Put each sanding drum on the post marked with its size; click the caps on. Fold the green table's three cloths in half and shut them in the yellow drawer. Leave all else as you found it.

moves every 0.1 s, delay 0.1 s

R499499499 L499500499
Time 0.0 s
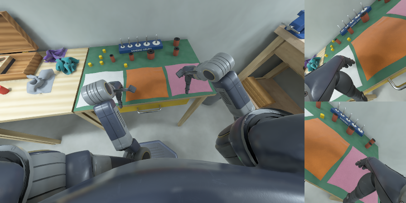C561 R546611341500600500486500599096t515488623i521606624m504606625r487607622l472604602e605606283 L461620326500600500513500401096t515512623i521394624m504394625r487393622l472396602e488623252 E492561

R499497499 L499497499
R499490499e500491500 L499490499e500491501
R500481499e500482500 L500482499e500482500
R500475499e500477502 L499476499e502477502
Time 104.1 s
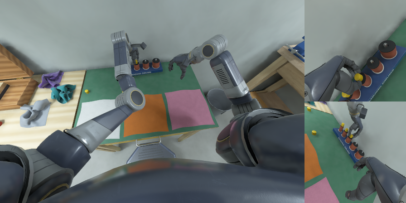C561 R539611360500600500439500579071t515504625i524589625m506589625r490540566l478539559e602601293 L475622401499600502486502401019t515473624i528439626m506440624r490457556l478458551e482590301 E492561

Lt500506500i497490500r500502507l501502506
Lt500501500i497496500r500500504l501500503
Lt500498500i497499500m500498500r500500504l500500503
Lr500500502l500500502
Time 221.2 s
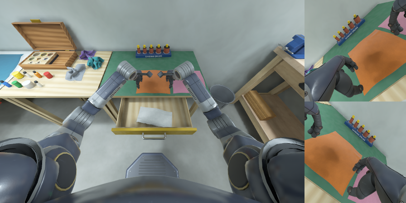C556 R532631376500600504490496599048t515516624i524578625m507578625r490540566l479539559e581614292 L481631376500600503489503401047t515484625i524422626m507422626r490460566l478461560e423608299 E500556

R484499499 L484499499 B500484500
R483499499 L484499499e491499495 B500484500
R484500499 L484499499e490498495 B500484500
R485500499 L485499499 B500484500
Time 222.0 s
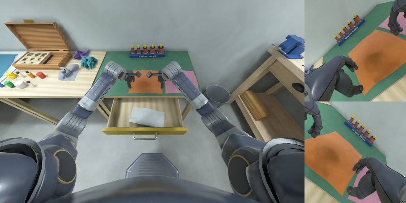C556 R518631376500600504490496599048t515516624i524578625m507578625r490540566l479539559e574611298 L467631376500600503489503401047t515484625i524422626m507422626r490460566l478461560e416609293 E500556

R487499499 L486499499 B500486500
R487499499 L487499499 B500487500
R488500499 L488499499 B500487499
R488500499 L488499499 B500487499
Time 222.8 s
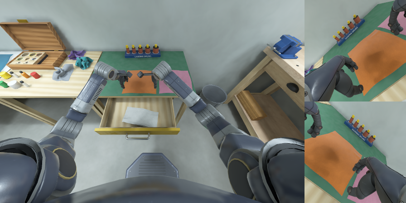C556 R508631376500600504490496599048t515516624i524578625m507578625r490540566l479539559e568609302 L456631376500600503489503401047t515484625i524422626m507422626r490460566l478461560e412610288 E500556

R491499499 L491499498 B500491500
R492499499 L492499498 B500491500
R493499499 L493499499 B500492500
R494500499 L493500499e495497499 B500493500
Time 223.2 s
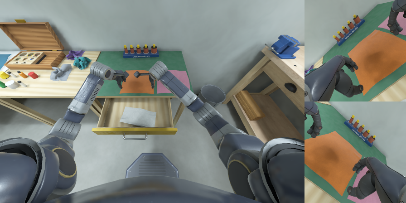C556 R504631376500600504490496599048t515516624i524578625m507578625r490540566l479539559e566608303 L453631376500600503489503401047t515484625i524422626m507422626r490460566l478461560e411610287 E500556

R494500499 L494500499 B500494500
R494499499 L494499499 B500494500
R495499499 L495499499 B500494500
R497499499 L496499499 B500495500
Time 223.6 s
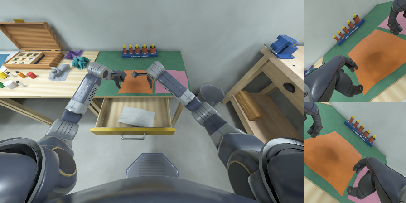C556 R501631376500600504490496599048t515516624i524578625m507578625r490540566l479539559e564608304 L450631376500600503489503401047t515484625i524422626m507422626r490460566l478461560e409610286 E500556

R498499499 L498499499 B500496500
R497499499 L498499499
L498499499 B500498500
R499499499
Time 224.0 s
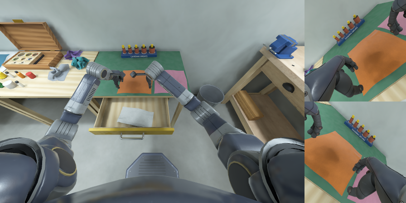C556 R499631376499600504490496599048t515516624i524578625m507578625r490540566l479539559e563607304 L448631376500600503489503401047t515484625i524422626m507422626r490460566l478461560e409610285 E500556

L500499499
hold
hold
R500500502 L500500503
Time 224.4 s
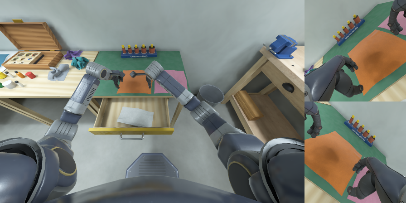C556 R499631376500600504490496599048t515516624i524578625m507578625r490540566l479539559e563607305 L448631376500600503489503401047t515484625i524422626m507422626r490460566l478461560e409610285 E500556

R501502506 L500502507
R501504511 L501503511
R500505514 L500504514
R499505517 L500505517
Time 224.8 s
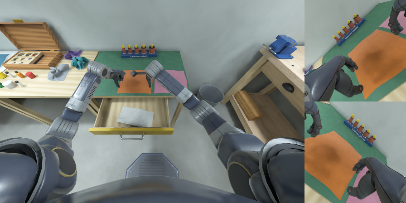C556 R499632380500600503490497599048t515516624i524578625m507578625r490540566l479539559e562606305 L448632380500600503489503401047t515484625i524422626m507422626r490460566l478461560e410609287 E500556

R500505518500500500500 L500506519
R500506518 L500505520
R500506519 L500505520
R501506519 L500506519
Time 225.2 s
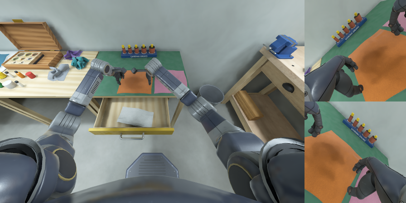C556 R499635388500600503490497599048t515516624i524578625m507578625r490540566l479539559e559603308 L448635389500600503489503401047t515484625i524422626m507422626r490460566l478461560e412606292 E500556

R500506518 L500506519
R500508517 L500508518500500500500
R500510515500500500500 L500510515
R501512510 L500511510
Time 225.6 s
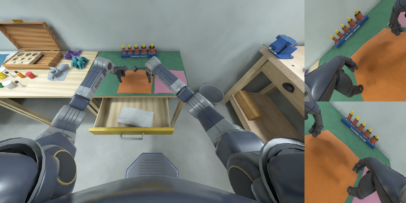C556 R499639397500600503490497599048t515516624i524578625m507578625r490540566l479539559e555599310 L447639398500600502489502401047t515484625i524422626m507422626r490460566l478461560e416603298 E500556

R501511505 L500511506
R501509502 L501509503
R501506500 L501506500
R501503499 L500503499
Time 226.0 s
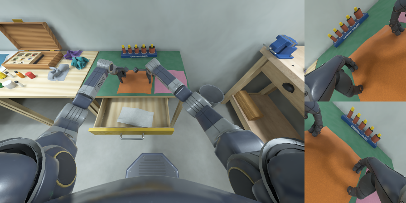C556 R499644399500600502490498599048t515515624i524578625m507578625r490540566l479539559e552598311 L447643401500600502489502401048t515485625i524422626m507422626r490460566l478461560e418602300 E500556

Le499498501
hold
hold
R501502500t500505500i500496500m500496500 L500502500t500494500i500505500m500505500
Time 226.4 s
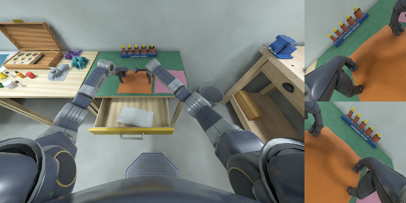C556 R499644400500600503490497599048t515515624i524578625m507578625r490540566l479539559e552598311 L447644401500600502489503401048t515485625i524422626m507422626r490460566l478461560e418602300 E500556

R501501501t500506500i500495500m500495500
R501501502m500495500 L500502501501500500500i500506500m500505500
R501501502501500500500i500496500m500495500 L500502502t500499500i500506500m500506500
R501501502502500500500t500505500i500496500m500495500 L500502503501500500500i500506500m500506500
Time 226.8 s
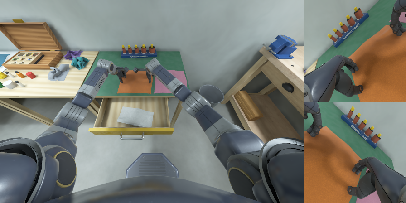C556 R499644401500600503490497599041t515517625i524574625m506573625r490540566l479539559e551598312 L447643402501600503489503401043t515485625i524428626m507427626r490460566l478461560e418602301 E500556

R501501503t500505500i500496500m500495500 L500501503502500500500i500506500m500506500
R501501503t500501500i500496500m500495500 L500501502t500497500i500506500m500506500
R501501503501501501500i500496500m500495500 L500501502502500500500t500498500i500506500m500506500
R501501502502501501500i500496500m500495500 L500501503i500506500m500506500
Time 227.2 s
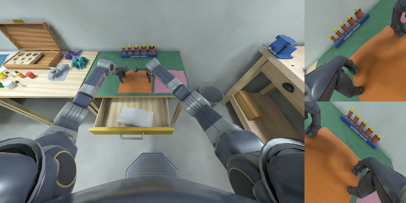C556 R499643402500600504490496599037t515516625i524568625m506567625r490540566l479539559e551597312 L447643403501600504489504401038t516488625i524436626m507435626r490460566l478461560e418601301 E500556

R501501502502500500500i500496500m500495500 L501501502502500500500i500506500m500506500
R501501502502500500500i500496500m500495500 L501501502i500506500m500506500
R502501502502500500500i500496500m500495500 L500501502502500500500i500506500m500506500
R502501503502500500500i500496500m500495500 L500502503t500495499i500506499m500506499
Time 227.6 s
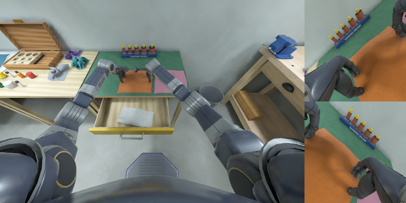C556 R498643403499600506490494599033t515514625i524563625m506561625r490540566l479539559e551598312 L447643404501600506489506401033t515490625i524443626m507443626r490460566l478461560e419601301 E500556

R502501503502500500500i500496500m500495500 L500502502502500500500i500507499m500506499
R501502502502500500500i500495500m500495500 L500502502503500500500i499506500m500506500
R501502502502500500500i500495500m500495500 L500502502i499505500m500505500
R501502502502500500500i500495500m500495500 L500502503502500500500t500493500m500503500
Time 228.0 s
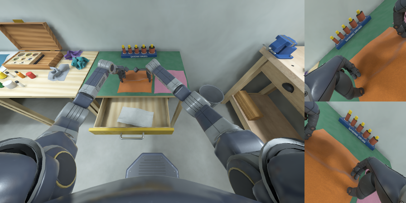C556 R498643404499600508490492599028t515513625i524558625m506554625r490540566l479539559e551598312 L447643405501600508489508401027t515492624i524450625m507450625r490460566l478461560e419602301 E500556

R502502503502500500500i500495500m500495500 L500502503502500500500t500481499i499504498m499504497r500500499l500500499
R502502502i500495500m500494500 Lt500492500i500501499m500502500r500500501l501500500
R502502501i500495500 Lt501482499i499503499m499506498r500500499l501500499
Ri500495499 L500501500t500490500i501498501m500499501r500500501l501500500
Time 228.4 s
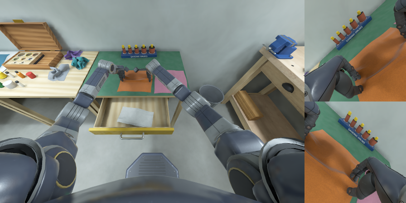C556 R499643405499600510490490599023t515513625i524552626m507548626r490540566l479539559e551598312 L447643406501600509489509401015t515486624i522457623m506454624r490460566l479461559e419602302 E500556

Rt500509499i500498499m500499499 Lt501479497i500502499m499503497r500499498l500500499
R502501500t501520497i498495498m499495497r500500499l500500499 Lt502472493i498507497m499508495r500500497l500500497
Rt502530494i497492496m498490494r500500497l500500497 Lt503470491i496509496m499511494
Rt503532491i496488495m498488493l501500497 L501498499r500500497
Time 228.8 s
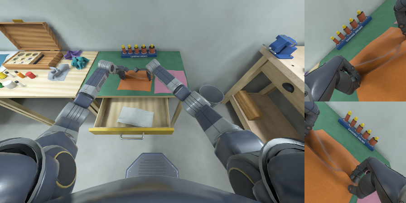C556 R499643405499600510490490599006t515525624i523547624m506544624r490540566l479539559e551598311 L447644406501600510489510401000t515466622i523458622m505459621r490460563l479460557e419602301 E500556

R501498498t502523492i497489495r500500497 Li496507496r500500497l501499498
Rt502523492m498492494r500500497l501501498 Lt503480492l501499498
Ri498488494l500500498 Lr500500497l500499498
Rt502524491r500500497l500500498 Lt503479492i497508496l500500498
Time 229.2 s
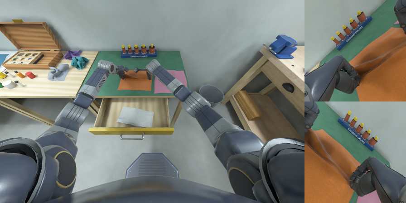C556 R499643404499599510490490599000t515532623i521546624m506542623r490540562l479540556e552598311 L447643406501600510489510401000t515465622i521458622m505461621r490460560l479460555e419602300 E500556

Rr500500497l500500498 Lr500499497l500500498
Rt502524491i495490495l500501498 Ll500499498
Rr500501497l500501498
Li496507496
Rl500501499 L501500498t502485494i498502499m500499499r500499501
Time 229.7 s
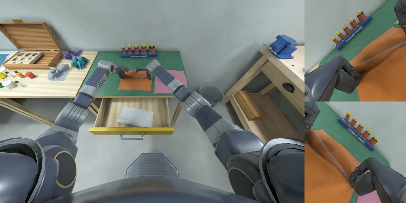C556 R499643404499599510490490599000t516533623i524544623m506543623r490540558l479540553e552598311 L447643406501600510489510401000t515464622i523458623m505461621r490459557l478459552e419602300 E500556

Rr499501499l500501499 L501500497t501501500i501487503m501482504r500501502l500500502
L501500496t500517502i503468504m501466504r500501505l500501504
Rr500501499l500501499 L501500496t500522502i502469502m501470504l501502507
Rr500502499 L501500496t500518502i500477500m500478501
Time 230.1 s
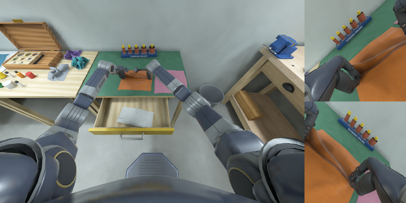C556 R499643404499599510490490599000t516533623i524544623m506543623r490542557l478541551e552598311 L447643405501599510489510401007t515467623i524447627m506444625r491460559l478459554e419603300 E500556

L500500495t500514501i499488499r500500502l500501503
L500501495t500511500i499495499r500500502l500500501
L500501496t500511500
L500501495t500510500r500500502l500500501
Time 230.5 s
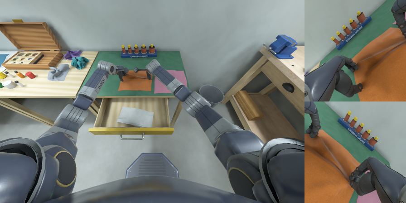C556 R499643405499599510490490599000t516533623i524544623m506543623r490543556l478542551e551598311 L447643404501599510489510401044t515481624i524423626m506422626r491460563l479461559e418603299 E500556

L500501495
L500501496t500507500r500500502
L500501496
L500501495499500500500t499506501
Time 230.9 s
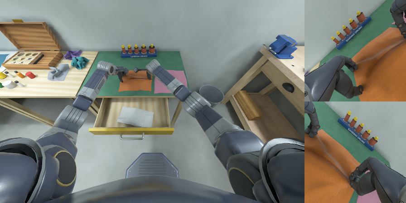C556 R499643405499599510490490599000t516533623i524544623m506543623r490543556l478542551e552598311 L447643403501599510489510401049t515486624i524422625m506422626r491460565l478461560e418604298 E500556

L501501495t499505501
L501501495t499504501
L500501495
L500501496t500503500
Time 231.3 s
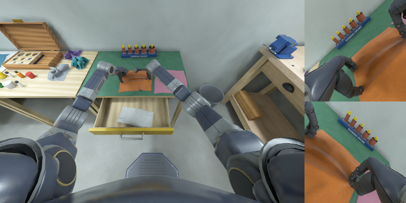C556 R499643405499599510490490599000t516533623i524544623m506543623r490543556l478542551e552598311 L448643402501600509489509401050t515487624i524422625m506422626r491460566l478461560e417604298 E500556

L500501496
L500501496499500501500t500503500
L500502497497500501500t500503500
L501502499497500500500
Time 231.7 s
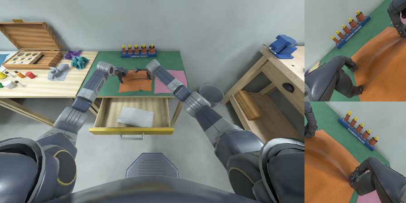C556 R499643405499599510490490599000t516533623i524544623m506543623r490543556l478542551e552598311 L447643401501600509489509401049t515486624i524422625m506422626r491460566l478461560e417605297 E500556

L501502499497500500500t500503500
L500503499497501501500
L500503499497501501500
hold
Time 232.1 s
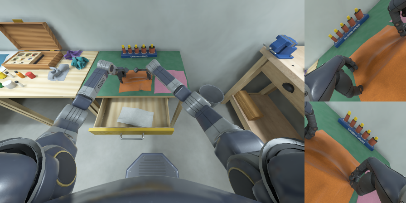C556 R499643405499599510490490599000t516533623i524544623m506543623r490543556l478542551e551598311 L447643401500600504489504401049t515485624i524422625m506422626r491460566l478461560e418603299 E500556

hold
L500502499t499501501i500502500m500502500
L500502500t500496500i500505500m500506499
L500502501
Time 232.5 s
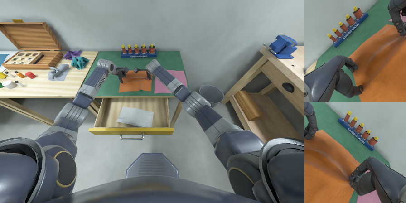C556 R499643405499599510490490599000t516533623i524544623m506543623r490543556l478542551e551598311 L447644401500600502489502401048t515486625i524423625m506423626r491460566l478461560e418602300 E500556

L500502501t500495500i500505500m500505500
L500502502501500500500i500505500m500504500
L500502503t500499500i500505500m500504500
L500502503502500500500i500505500m500505500
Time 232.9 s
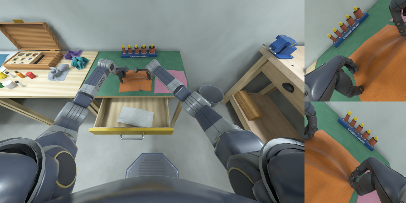C556 R499643405499599510490490599000t516533623i524544623m506543623r490543556l478542551e551598311 L447644402500600502489502401043t515487625i524430625m506429625r491460566l478461560e419602301 E500556

Li500505500m500504500
L500502502t499497499i500505500m500504500
L500502502t499497500i500505500m500505500
L500502503502500500500i500505500
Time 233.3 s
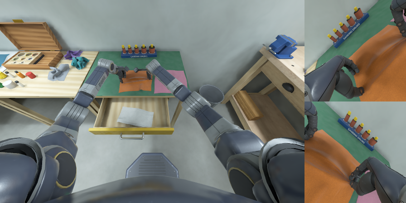C556 R499643405499599510490490599000t516533623i524544623m506543623r490543556l478542551e551598311 L447644403500600502489502401041t515491624i524436625m506435625r491460566l478461560e419601302 E500556

Lt500496500i500505500m500504500
L500502502t500496500i500505500m500505500
L500502503502500500500t500496500i500505500
L500502503i500505500m500505500
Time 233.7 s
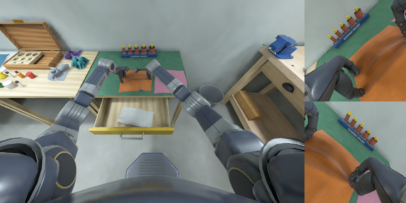C556 R499643405499599510490490599000t516533623i524544623m506543623r490543556l478542551e551598311 L448644404500600503489503401038t515494624i524442625m506440625r491460566l478461560e420601302 E500556

L499502502502500500500t500495500i500505500m500505500
L499502502t499496500i500506500m500505500
L500502502502500500500i500506499m500505500
Li500506498m500505500
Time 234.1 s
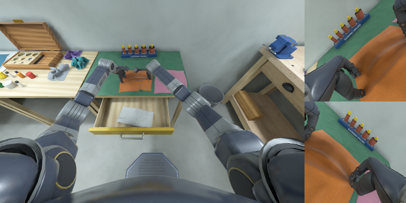C556 R499643405499599510490490599000t516533623i524544623m506543623r490543556l478542551e551598311 L447644405500600504489504401035t516497624i524448626m506446625r491460566l478461560e420601302 E500556

L500503501t499495500m500505500
Li500502500m500505500
Lt500484500i498501500m500503498r499500499l501500499
Lt500472498i497507498m499507495r500500497l501500497
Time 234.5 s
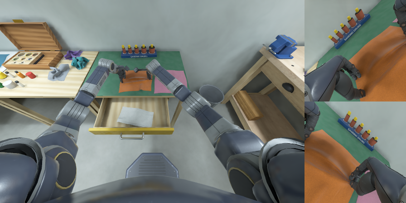C556 R499643405499599510490490599000t516533623i524544623m506543623r490543556l478542551e551598312 L447643405500600505489505401030t516497624i524453625m506452626r491460566l478461560e420601303 E500556

Lt501462494i495512494m499512492
Lt502463493i496512494m499512494r500500497l501500497
Lt500494500i502495502m501495503r500500502l500500502
Lt501491499i500498501m500496503r500499501l500500501
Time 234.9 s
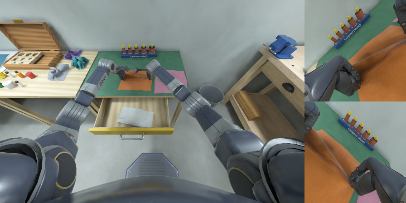C556 R499643405499599510490490599000t516533623i524544623m506543623r490543556l478542551e551598311 L447644405500600505489505401000t516470622i521461621m505463619r490460563l479461557e420601302 E500556

Lt502481495i498504498m500502500r500499499l500499499
Lt502477492i497508496m499508496r500500497l500500497
Lt502480493i497508496r500500497l500500498
Lt503481493i498510495r499500497l500500498
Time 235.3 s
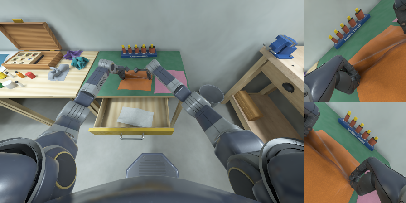C556 R499643405499599510490490599000t516533623i524544623m506543623r490543556l478542551e551598311 L447644405500600506489506401000t515465622i521457623m505461621r491460562l479460556e420601302 E500556

Lt503481493i497510495l501499498
Lt503481493i496509496r500500497l501499498
Lr500499497l500499498
Ll500500498
L500500499m499504497
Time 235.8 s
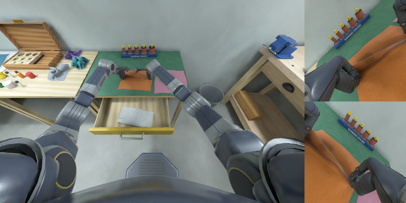C556 R499643405499599510490490599000t516533623i524544623m506543623r490543556l478542551e551598311 L447644405500600506489506401000t515463622i522456623m505461621r490459558l479459553e420601302 E500556

L500498499t502491497i500499500m501494501r500500502l501501501
L501496498t500507501i502484502m502477505r500500504l501501504
L501492497501500500500t500517503i502474502m503468506r500501508l500501504
L501489497i501476501m501477503
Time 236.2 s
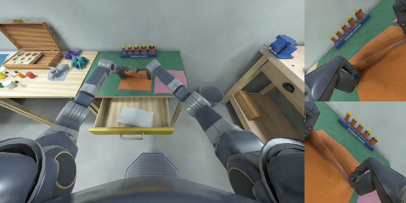C556 R499643405499599510490490599000t516533623i524544623m506543623r490543556l478542551e552598311 L447644405500600506489506401000t516461622i523451625m506455622r490459559l479460554e420601302 E500556

L502488498i500484500m499485500l500500502
L503487499r500500502
L504488500t500502500l500500502
L504489502
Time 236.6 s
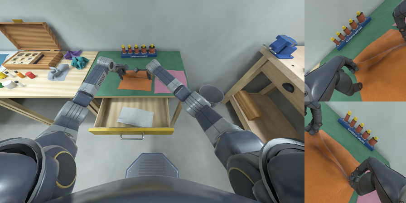C556 R499643404499599510490490599000t516533623i524544623m506543623r490543556l478542551e552598311 L448639404500600506489506401036t515479625i524427625m507428625r490460565l479460557e419600302 E500556

L504490503499500500500l500500502
L503491502
L503493501
L502495501
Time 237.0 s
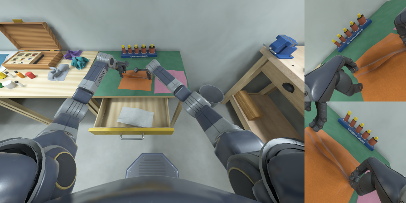C556 R499643404499599510490490599000t516533623i524544623m506543623r490543556l478542551e552598311 L449635406500600505489505401038t515480625i524427625m506426625r490460566l478461559e420598304 E500556

hold
hold
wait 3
L502500498
hold
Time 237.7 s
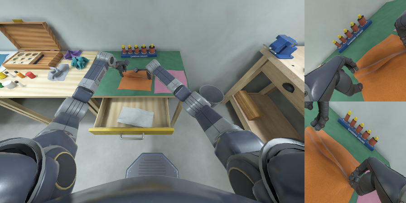C556 R499643404499599510490490599000t516533623i524544623m506543623r490543556l478542551e552598311 L450634406500600505489505401038t515480625i524427625m506426625r490460566l478460559e420597304 E500556

L501499498
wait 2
L501500500
L501500502499500500500
L500501504
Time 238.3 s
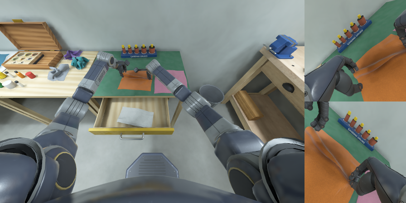C556 R499643404499599510490490599000t516533623i524544623m506543623r490543556l478542551e552598311 L450634406500600505489505401038t515480625i524427625m506426625r490460566l478460559e420598304 E500556

L500502505499500500500
L501503506
L501503506499499500500
L500505504
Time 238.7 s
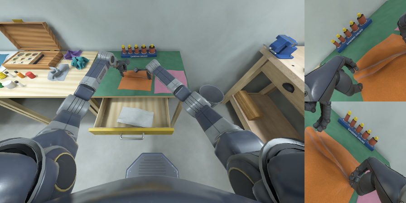C556 R499643404499599510490490599000t516533623i524544623m506543623r490543556l478542551e552598311 L450636409500600504489504401038t515480625i524427625m506426625r490460566l478460559e422595307 E500556

L501506502499500500500
L501507500
L501507499
L501509498
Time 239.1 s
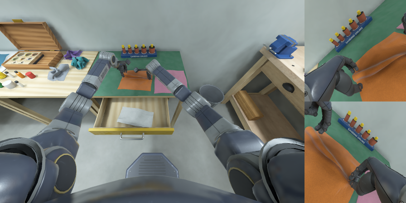C556 R499643404499599510490490599000t516533623i524544623m506543623r490543556l478542551e552598311 L450638410500600502489502401038t515480625i524427625m506426625r490460566l478460559e425595308 E500556

L501508497e500499502
L500507497e499499501
L500505498500500500500e502500501
L501504497
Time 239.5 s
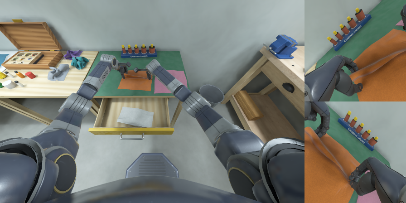C556 R499643404499599510490490599000t516533623i524544623m506543623r490543556l478542551e552598311 L450642410500600502489502401038t515480625i524427625m506426625r490460566l478460559e424595308 E500556

L501502498
hold
hold
hold
L500500497502500500500t500491500i500508500m500509500
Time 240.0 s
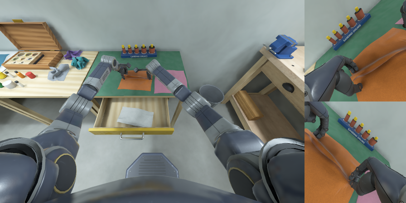C556 R499643405499599510490490599000t516533623i524544623m506543623r490543556l478542551e551598311 L450644410501600502489502401038t515479625i524427625m506426625r490460566l478460559e424596308 E500556

L500499496504500500500t500495499i500502500m500503499
L500499495t501483496i499507498m500508497r500499498l501500498
L501500496502500500500t502473491i498512496m499512495r500500497
L501499497t502473491i498514497m499513496r500500497l501500497
